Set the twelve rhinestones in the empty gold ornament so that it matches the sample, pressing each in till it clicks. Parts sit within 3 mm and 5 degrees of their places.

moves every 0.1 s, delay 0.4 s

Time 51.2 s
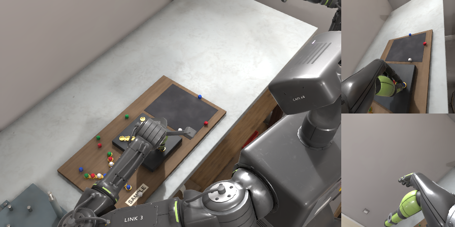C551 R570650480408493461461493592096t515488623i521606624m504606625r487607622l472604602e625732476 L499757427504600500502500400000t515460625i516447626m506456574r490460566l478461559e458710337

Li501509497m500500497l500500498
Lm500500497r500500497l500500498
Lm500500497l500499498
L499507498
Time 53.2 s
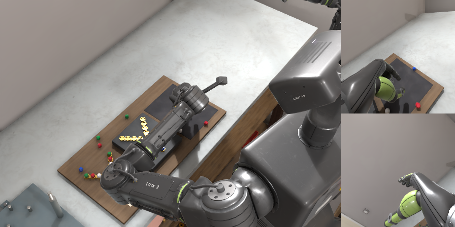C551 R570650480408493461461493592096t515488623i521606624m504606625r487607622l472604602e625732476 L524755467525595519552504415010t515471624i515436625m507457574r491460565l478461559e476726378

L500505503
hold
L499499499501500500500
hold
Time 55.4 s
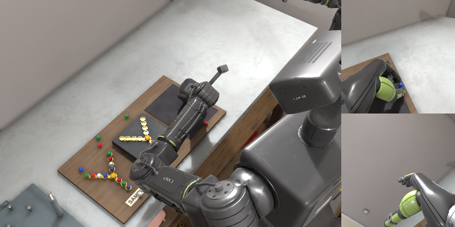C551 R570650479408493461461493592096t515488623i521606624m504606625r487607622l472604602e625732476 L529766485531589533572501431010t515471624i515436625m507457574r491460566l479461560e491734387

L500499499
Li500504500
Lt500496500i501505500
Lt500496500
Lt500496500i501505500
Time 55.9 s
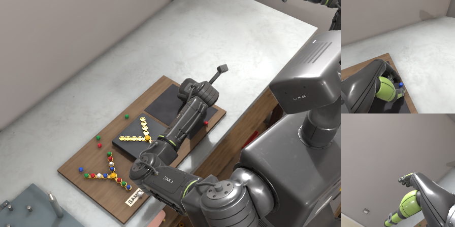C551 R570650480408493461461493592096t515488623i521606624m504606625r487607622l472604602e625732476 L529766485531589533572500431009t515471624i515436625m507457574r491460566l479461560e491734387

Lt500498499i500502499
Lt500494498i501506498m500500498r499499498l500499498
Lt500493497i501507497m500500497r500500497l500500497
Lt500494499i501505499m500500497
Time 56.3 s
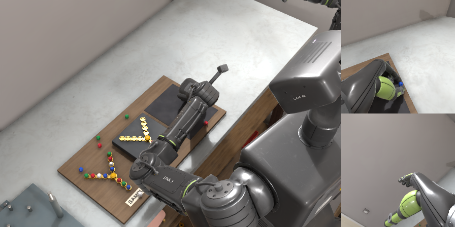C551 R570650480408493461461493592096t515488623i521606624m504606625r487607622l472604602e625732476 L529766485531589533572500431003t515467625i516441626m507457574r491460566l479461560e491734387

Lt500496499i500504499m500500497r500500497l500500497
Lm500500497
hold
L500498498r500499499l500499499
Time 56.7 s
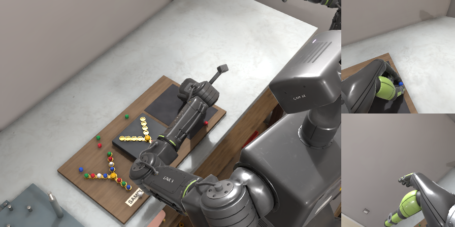C551 R570650480408493461461493592096t515488623i521606624m504606625r487607622l472604602e625732476 L529766485531589533572500431002t516467624i516443625m507457572r490460564l479461558e491734387

L496490494500499500500
L490480488500498500500e488493496
L480477478500496500500e480493488
L471479469500494500500e476496478
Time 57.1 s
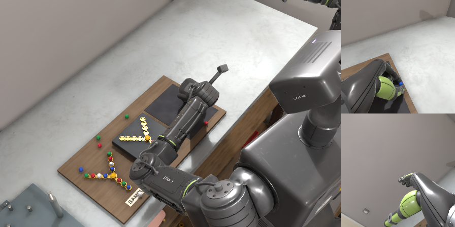C551 R570650480408493461461493592096t515488623i521606624m504606625r487607622l472604602e625732476 L529766485531589533572501431002t516467624i516442626m507456569r490460561l479461556e491734387

L466484464500493500500e475498471
L464489462500492500500t500495499m500500499e476499467
L464493461500491500500t500494498i501506498r500499499e478499465
L464494461500490500500t500493498m500499498l500500499e480499464
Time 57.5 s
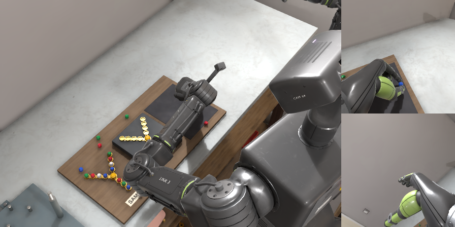C551 R570650480408493461461493592096t515488623i521606624m504606625r487607622l472604602e625732476 L525760480530589534575501433002t515467624i516442626m507457569r490459561l478460555e486732384

L464497460500490500500t501492498i501507498m500499498r500499498l500500498e482498462
L463499460499491500500m500499498r499499498l500499498e483496459
L463500461499493500500m500500498e485494457
L465502464500494500500t501493498r500500499e487493456
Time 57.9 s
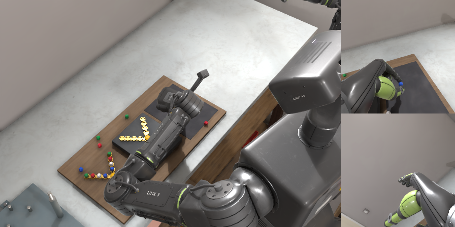C551 R570650480408493461461493592096t515488623i521606624m504606625r487607622l472604602e625732476 L509754464525589538582501443002t515466624i516443625m507456568r490459561l478460555e475731370

L473506471500495500500t501495499i501505498e492494464
L482507480500497500500t501496499m500500501r500501501l501501501e496496475
L491504490500498500500
Li500504499m500501502r500500502
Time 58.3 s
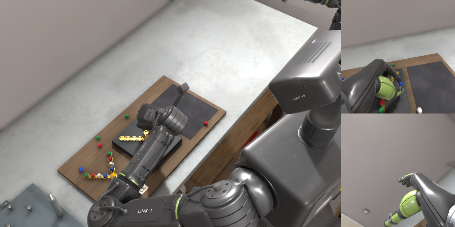C551 R570650480408493461461493592096t515488623i521606624m504606625r487607622l472604602e625732476 L493754447520589540589500455002t515466624i516443626m507455566r490458558l478459553e468729351

Lr500500501l500500501
hold
hold
hold
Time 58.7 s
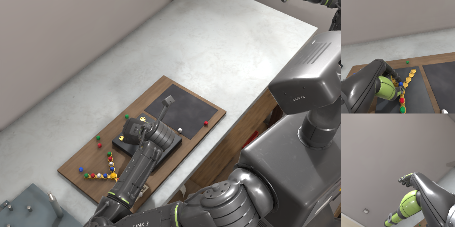C551 R570650480408493461461493592096t515488623i521606624m504606625r487607622l472604602e625732476 L484757438518589542591500460002t515467624i516443625m507455566r490459559l479460553e466728339

L501500499
hold
hold
hold
L502498504
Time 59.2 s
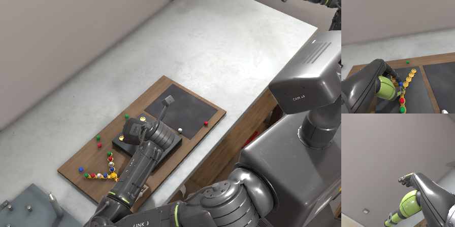C551 R570650480408493461461493592096t515488623i521606624m504606625r487607622l472604602e625732476 L484757438518589541592500460002t515466624i516442626m507457567r490458560l478460554e466728340

L503499509
L502502508
L501504505
L501504502
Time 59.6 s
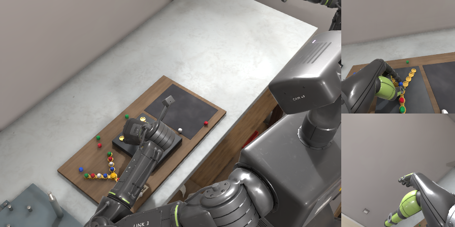C551 R570650480408493461461493592096t515488623i521606624m504606625r487607622l472604602e625732476 L484757439518589541592500460002t515466624i516442626m507457567r490458560l478460554e466728340

L501504499
L500504498
L500503499
hold
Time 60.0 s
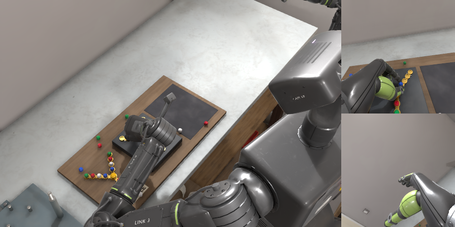C551 R570650480408493461461493592096t515488623i521606624m504606625r487607622l472604602e625732476 L485758442518589541592500460002t515466624i516442626m507457567r490458560l478460554e467729343

L500500499
hold
hold
Lt501497499i500503499m500500501
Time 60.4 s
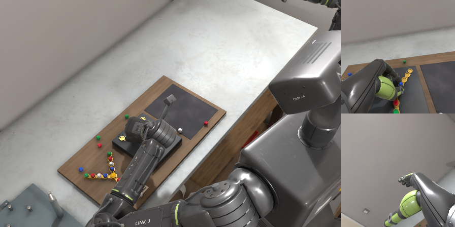C551 R570650480408493461461493592096t515488623i521606624m504606625r487607622l472604602e625732476 L485760442518589541592500460002t515466624i516442626m507457567r490458560l478460554e467730343

Lt500499500i500501500m500500501
Lt500501500i500499500m500500499
Lt500503500i500497500m500500499
Lt500503500i500497500
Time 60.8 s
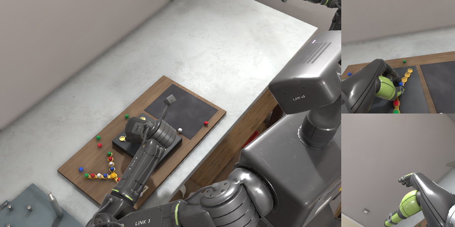C551 R570650480408493461461493592096t515488623i521606624m504606625r487607622l472604602e625732476 L485760442518589541592500460002t515466624i516442626m507457567r490458560l478460554e467730343

Lt500503500
Lt500501500i499497500m500500502r500500502l500500502
Lm500501503r500502503l501501503
L501498499499500500500t500499500m499502504r500501505l501501504
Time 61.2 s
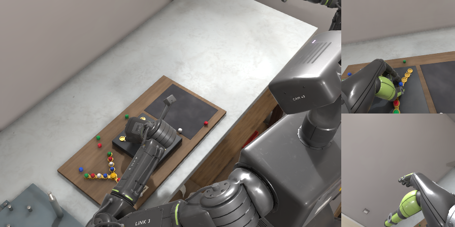C551 R570650480408493461461493592096t515488623i521606624m504606625r487607622l472604602e625732476 L485760442518589541592500460005t515468624i516440626m507456567r490458560l478460554e467730343

L502494500495500502500m499501504r500501503l501501503
L502491501491500504500t500495500i501506500m499499504r500500503l500500502
L502491502488500505500t500495500
L502492502487500506500t500495500i501506500l500500501
L502495501487500506500t500496500i501506500
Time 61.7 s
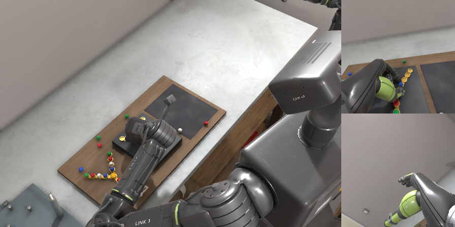C551 R570650480408493461461493592096t515488623i521606624m504606625r487607622l472604602e625732476 L485760442518589541592500460007t515470624i515437626m507457570r490460563l479461557e467730343

L502498501486500506500t500496500i500506500
L501499501484500507500t500496500i501506499e503489530
L501499502484500507500t500496500i500504499
L501499501490500504500t500495500
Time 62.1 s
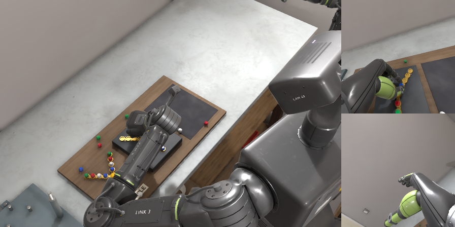C551 R570650480408493461461493592096t515488623i521606624m504606625r487607622l472604602e625732476 L485757443511596526592500460000t515465624i516443626m506457574r490460566l479461559e467727354

Lt500497499i500504499
Lt501493497i502509497m500500498r500500498l500500498
L500499498t500496498i501507498m500500497r500500497
Ll501500497
